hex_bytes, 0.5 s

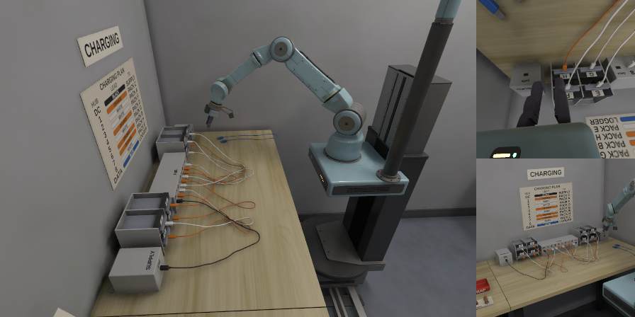R -159 571 1224, -37 92 -7, 21 1 -98, 21. Base. Camera 707, -1 54 84, 100 2 0

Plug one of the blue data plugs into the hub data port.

CC56516336D980F535B5F800800800
